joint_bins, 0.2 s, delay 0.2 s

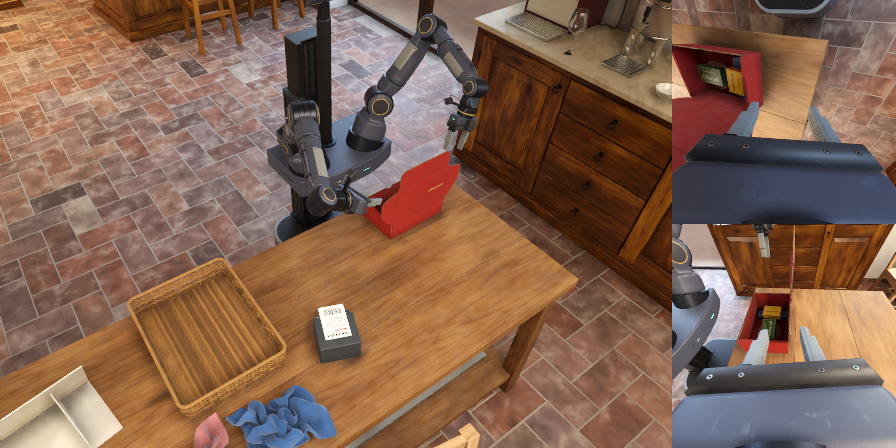R joints 1 41 -30 61 56 106 58, 543 -218 999, -6 89 -45, 99 10 6, 44. L joints 56 18 55 99 -14 66 2, 434 260 923, 9 -36 -93, 2 93 -36, 71. Torso joints 397. Base. Camera 1478 -1025 2112, -58 41 -71, 58 81 0

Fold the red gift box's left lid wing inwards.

128 129 128 127 129 129 129 103 111 153 113 93 145 155 174 164 128 128 128 128
